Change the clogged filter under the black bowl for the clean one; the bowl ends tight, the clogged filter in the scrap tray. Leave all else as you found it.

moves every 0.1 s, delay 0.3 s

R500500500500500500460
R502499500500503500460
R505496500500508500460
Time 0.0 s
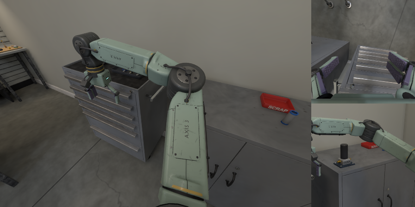C539 R441592369500600500405500531120e520548330

R511492500500516500460
R517488501500526500465
R523484502500535500500
R526481501500541500500
R528481501500544500500e519491490
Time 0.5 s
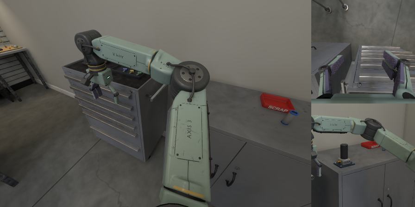C539 R445589369500600500415500553093e524545328

R529482502499544500500e519495491
R530483503499544500500e518491489
R530484502500544500500e517496492
R529485502500544500500e517497491
R530488503499544500500
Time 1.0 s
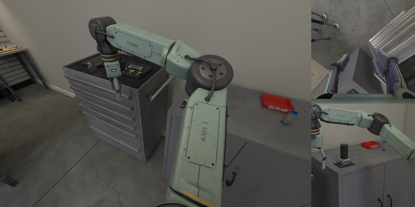C539 R461579370500600500480500598075e534539322

R530488504500544499500e515495490
R531489504500545499500e515498491
R532491504500545500500e516494487
R533492504500545500500e516496488
R533493504500544500500e515501492
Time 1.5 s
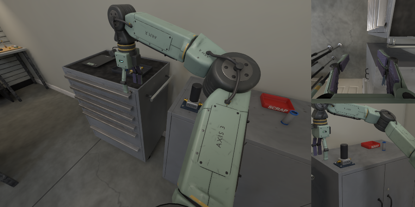C539 R477572372500600500559500580075e543537316

R532495506499544500500
R533497506499544500500e512497489
R533497505500544500500e514502491
R533499506500544500500e513501491
R534500507500545499500e511495488
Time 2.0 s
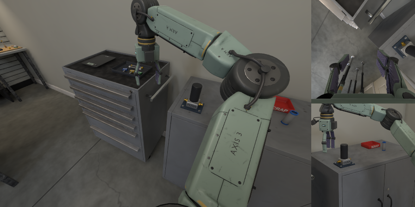C539 R495569375500600500600500508075e551535310

R535500506500544499500e510497489
R534500506500544500500e511504493
R535501507500544500500e510503493
R535501507500545500500e507496491
R533500506500544499500e505495491
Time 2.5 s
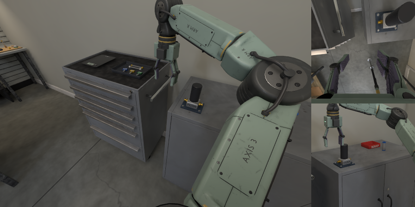C539 R513568378500600500573500431075e558536305

R534500506500544499500e505497493
R535501507500544500500e507505497
R535501507500544500500e506505498
R533501506500543500500e503500497
R530500505500539499500e501497497
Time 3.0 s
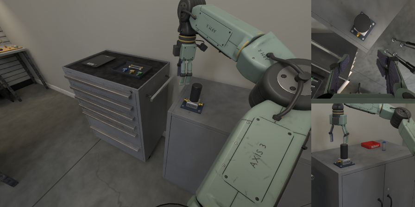C539 R532569382500600500497500400075e562535301

R524500504500531499500
R517500504500523499500
R511500503500515500500
R506500501500507500500
R503501500500503500500
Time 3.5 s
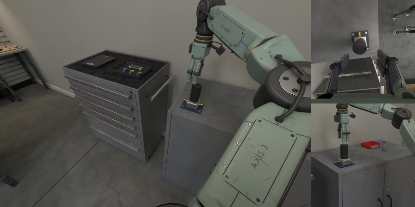C539 R547569385500600500437500423075e562535300

hold
hold
R500500500500500500485
R500504500500502500500
R501510499500504500500
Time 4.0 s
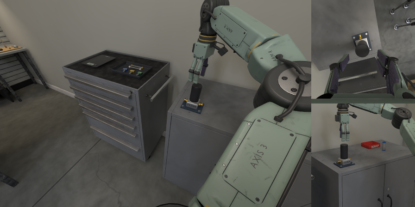C539 R549569385500600500431499427075e563535300

R503518499500507500500
R505523499500509500500
R503524499501509500500
R502523499500509500500
R501520500500508500500
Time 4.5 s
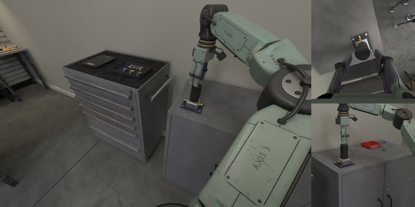C539 R550576385500600500424500434060e565537299

R500518501500507500500
R500512500500505500500
R500507500
hold
hold
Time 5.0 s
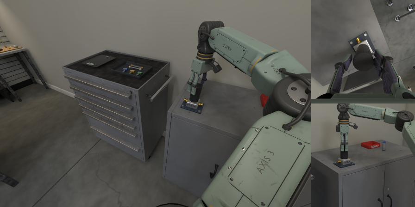C539 R550586385500600500416500446060e568540298

hold
R500500499500498500479
R500500499500493500500
R500500500500475500500
R500500500500456500500
R499500500500446500500
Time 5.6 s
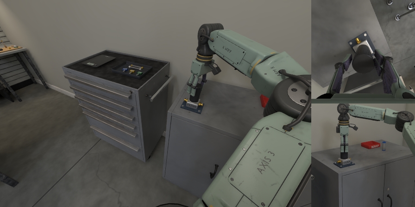C539 R550587385500600500417500444057e569541297

R499500500500446500500
R499499500500445500500
R499499500500444500490
R499499499500445500500
R499499499500445500500
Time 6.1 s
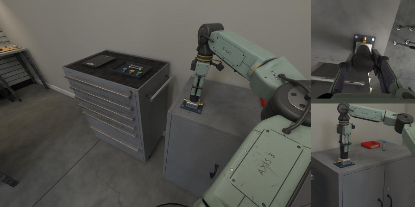C539 R550587385500600500487500401047e570545299

R499499499500445500500
R500499499500445500500
R500499499500445500500
R500499499500445500500
R500499499500445500500
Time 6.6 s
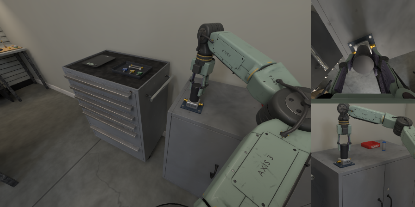C539 R550587385500600500579500439047e571549300

R500499499500444500500
R501499499500445500500
R501499499500446500500e500499500
R501499499500445499500
R501499499500446499500
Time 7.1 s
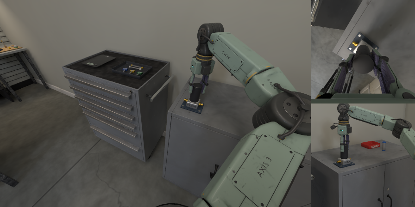C539 R550587385500600500593500537047e572553301

R501499499500445499500
R501499500500445499500e499500501
R502499500500445500500e499492496
R502499500500445500500
R502499500500445499500
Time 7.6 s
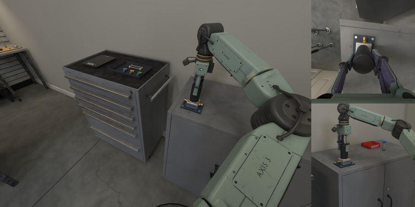C539 R550587385500600500516500599047e572554302

R501499500500445499500
R501499501500444499500e499498500
R501499501500446500500e498492498
R501499501500445500500
R501499501501448500500
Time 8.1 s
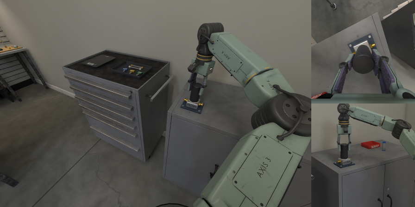C539 R550587385500600500424500564047e572553301

R500499501501468500500
R500499501501488500500
hold
hold
R500499501500503500510
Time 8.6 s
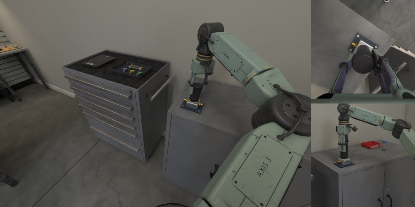C539 R550586385500600500400500490047e572553302

R500499501500508500508
R500499500500526500500
R500500500501545500500
R500500500501553500500
R500500500500554500500
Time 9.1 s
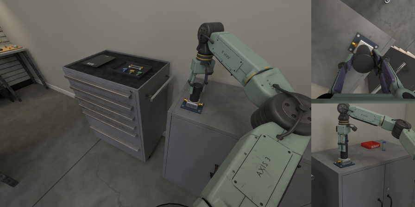C539 R550586385500600500400500499055e572552301

R500500500500556500500
R500500500500555500500
R500500500500555501500
R500501500500556500500
R500500500500555500500
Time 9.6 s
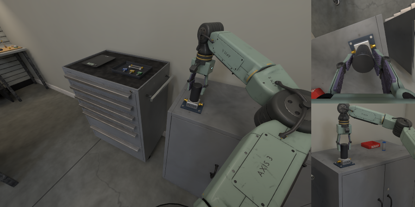C539 R550586385501600500445500584055e571549300

R500500500500555500500
R501500500500556500500
R500500500501555500500
R500500500501555500500
R500500500500555500500e498495498
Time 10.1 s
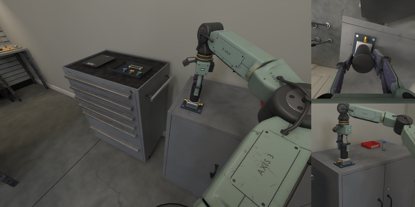C539 R550586385500600500544500590055e570544299

R500500500500556501500e500499500
R500500500500555500500
R500500499500555500500e501502500
R499500500500556500500
R500501500500555500500e499498499
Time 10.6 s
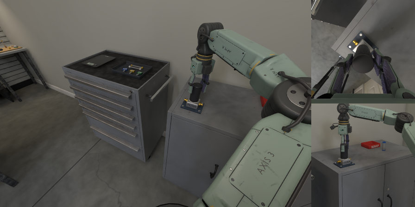C539 R550587385500600500600500508055e569541298

R500500500500555500500e501502500
R500499500501554500500
R501500500500555500500e500499499
R500500500500555500500e501504502
R500500501500556500500
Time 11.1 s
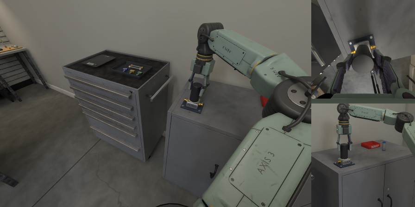C539 R550586385500600500557500418055e569541298

R500501500500556500500e499497500
R500500500500556500500e501501500
R500500500500555500500
R500500500500550500500
R500499500500531500500
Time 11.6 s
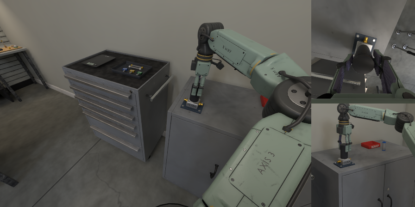C539 R550587385500600500458500409055e569542298

R500500500500511500500
hold
R500500500
R500499499500499500484
R500500499500498500500
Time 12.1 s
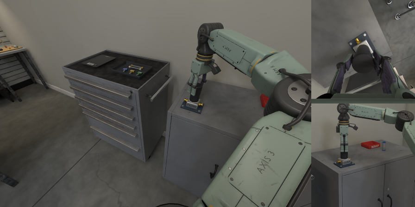C539 R550587385500600500414500448055e568540297

R500500500500493500500
R500500500500474500500
R500500500500455500500
R500500500500447500500
R500500500500445500500e504513504
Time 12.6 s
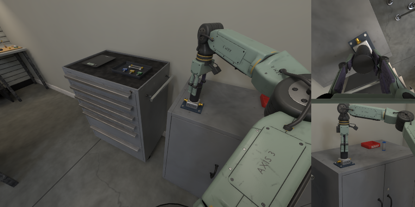C539 R550587385500600500420500440047e569541297

R499499500500444500500
R499499500500445500500
R499499499500445500500
R500499499499445500500
R500499499499445500500
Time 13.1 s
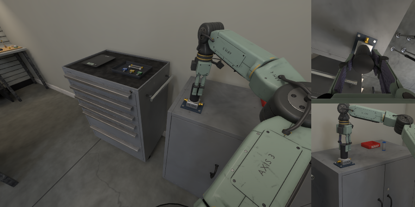C539 R550586385500600500507500400047e571546299

R500499499499444500500
R500499499500444500500
R500499499500445500500
R500499499500444500500
R500499499500445499500
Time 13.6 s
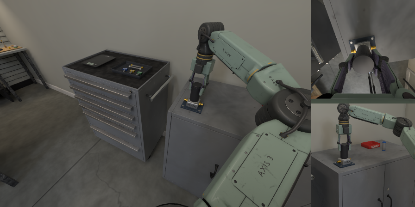C539 R550586385500600500589500455047e572550300

R500499499500445499500
R501499499500444499500e500496499
R501499499500444499500
R501499499500445499500
R501499499500445499500
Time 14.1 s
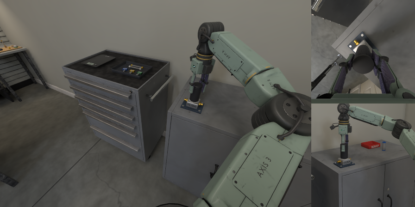C539 R550586385499600500584500555047e572552301

R501499499500446499500e499497499
R501499500500446500500e499493496
R501499500500444500500
R501499500501445499500
R501499500501444499500
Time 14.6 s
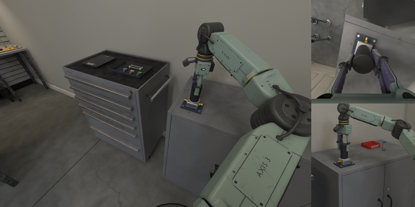C539 R550586385500600500496500600047e572552301

R501499500500445500500e499496499
R501499500500445500500
R501499500500444500500
R501499500500449500500
R500499500500468500500
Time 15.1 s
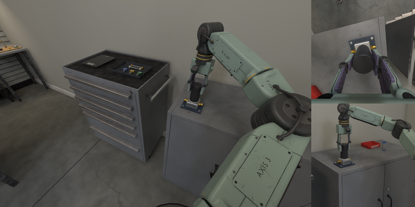C539 R550586385500600500412500547047e572552301

R500499500500489500500
hold
hold
R500499500500502500510
R500499500500507500508
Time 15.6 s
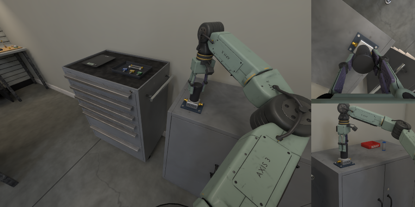C539 R550586385500600500401500489047e572554302

R500500500500526500500
R500501500500545500500
R500500500500554500500
R500499500500554500500
R500500500500555500500e499491495
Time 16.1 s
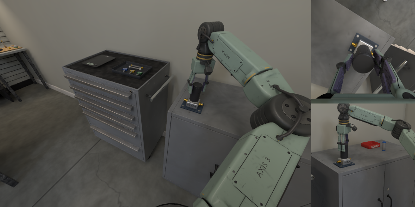C539 R550586385500600500401500517055e572553302

R500501500500555500500
R500500500500555500500
R500500500501555500500
R500500500501556500500
R500499500500556500500
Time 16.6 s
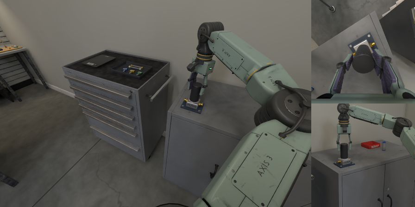C539 R550586385500600500463500593055e571548300

R501500500500555500500
R500500500500554501500
R500500500500554501500
R500500500500556500500
R500500500500555500500e500498499
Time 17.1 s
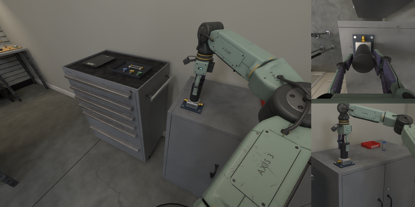C539 R550586385500600500561500579055e570544299

R500500500500555500500
R500501500500555500500e499497499
R500500500500555500500e501502500
R500499500500555500500
R500500500500555500500e500500500
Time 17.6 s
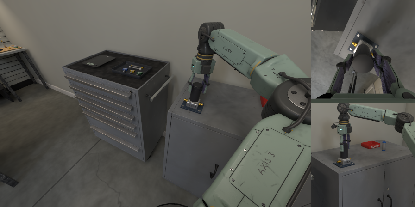C539 R550586385500600500599500488055e569541298

R500500500500555500500e501502501
R500500500500555500500
R500500500500555500500e501502500
R500500500500555500500
R500501500500556500500
